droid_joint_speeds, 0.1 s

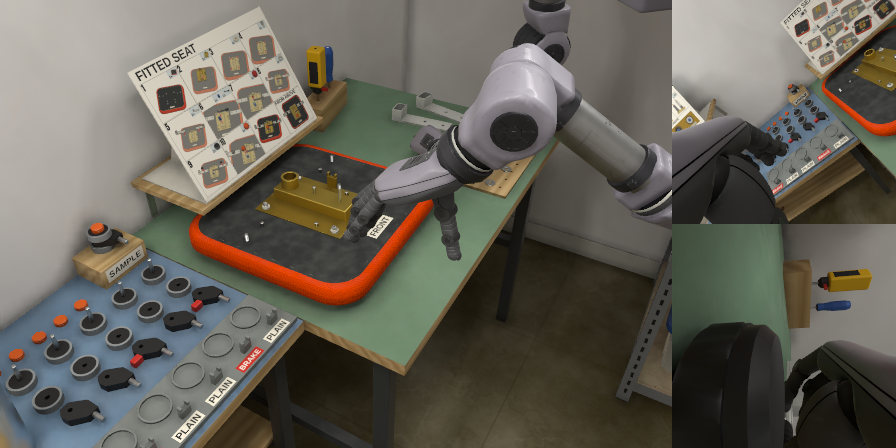R joints -12 2 39 -74 -73 98, 136 -456 -1, -53 -58 -62, 57 -78 25, 0, tips 16 35 108, 22 57 110, 5 44 72, -11 40 64, -27 38 58. L joints 10 36 124 52 -89 -18, 475 325 399, 6 6 -100, -74 67 0, 96, tips 15 12 123, 26 -105 124, 5 -106 125, -16 -106 122, -40 -102 103. Torso joints 652. Base. Camera 681 890 893, -16 -77 -62, -97 22 -3

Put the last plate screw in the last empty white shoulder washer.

[-0.09, 0.00, 0.22, 0.04, -0.04, -0.13, 1.00, 0.000, 0.000, 0.000, 0.000, 0.000, 0.000, 0.000, 0.000, 0.000, 0.000, 0.000, 0.000, 0.000, 0.000, 0.000, 0.00, 0.00, 0.00, 0.00, 0.00, 0.00, 0.00, 0.000, 0.000, 0.000, 0.000, 0.000, 0.000, 0.000, 0.000, 0.000, 0.000, 0.000, 0.000, 0.000, 0.000, 0.000, 0.000, 0.000, 0.000, 0.00]
